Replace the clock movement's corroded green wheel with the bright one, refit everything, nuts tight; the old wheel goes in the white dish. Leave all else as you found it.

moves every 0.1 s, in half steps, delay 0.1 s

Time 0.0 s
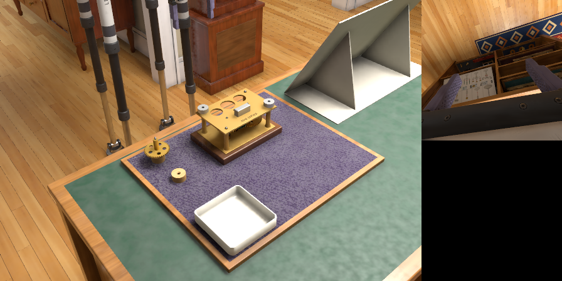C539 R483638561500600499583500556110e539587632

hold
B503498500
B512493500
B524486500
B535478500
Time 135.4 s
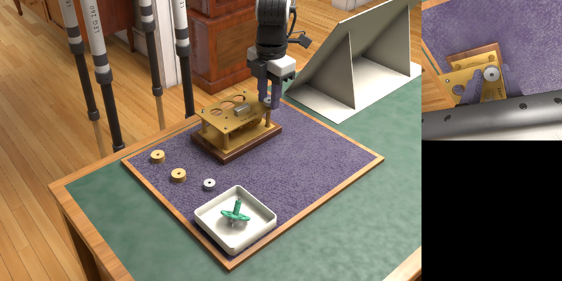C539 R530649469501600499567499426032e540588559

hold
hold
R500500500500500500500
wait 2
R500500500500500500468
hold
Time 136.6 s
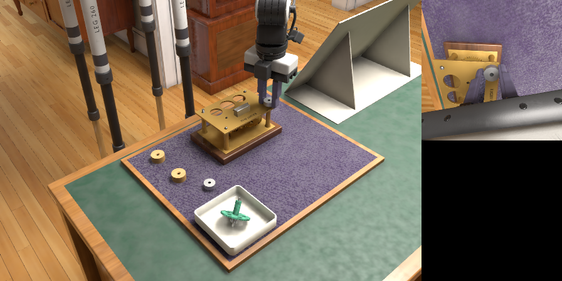C539 R530649469501600499582499442023e540587559

R500500500500548500500
R500500500500590500500
R500500500500612500500
R500500500500616500500e502514501
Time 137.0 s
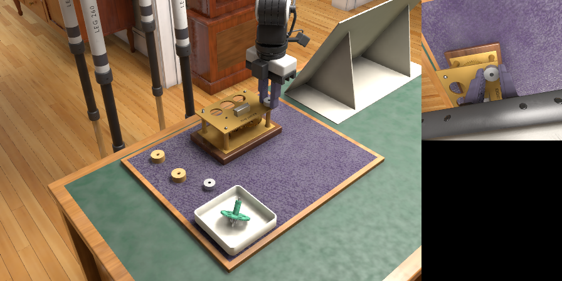C539 R530649469501600499559499419023e540588559

R500500500500618500500
R500500500500620500500
R500500500500620500500
R500500500500618500500
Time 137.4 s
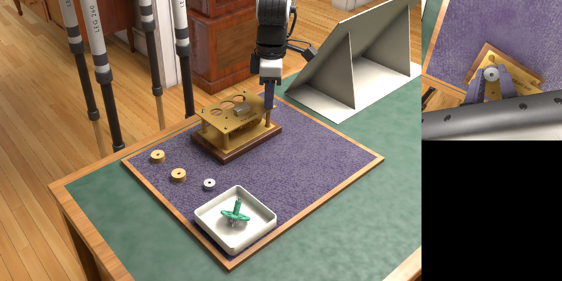C539 R530649469500600499479499402023e541590559

R500500500500618500500
R500500500500618500500
R499500497498618499500
R499500497498618499500
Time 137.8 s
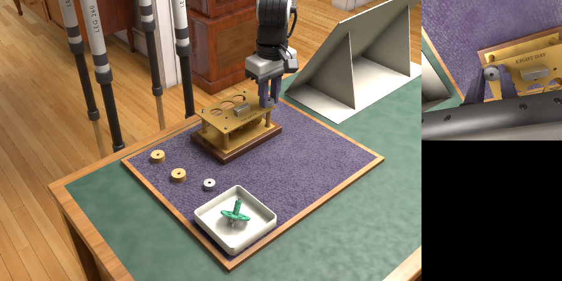C539 R530649469500600499413500451023e541591559

R499500497498618499500
R499500497498618499500e501514498
R499500497498618499500
R498500499498620499500
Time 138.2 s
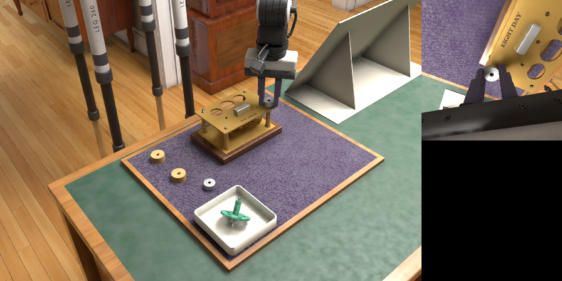C539 R530649469500600500402500522023e541593559

R498500499498620499500
R498500499498618499500
R498500499498618499500
R498500499500618500500
